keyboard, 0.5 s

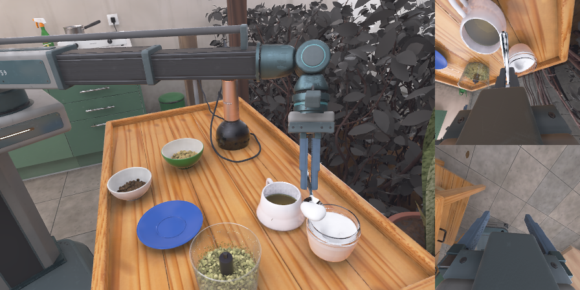R -366 377 -46, 0 100 0, -74 0 -68, 80. L 152 346 440, -9 87 -49, 99 0 -16, 7. Camera 475, -4 49 87, 100 8 0

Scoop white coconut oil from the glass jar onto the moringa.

L> a94 f3 s52 i1 e17 l2 x7
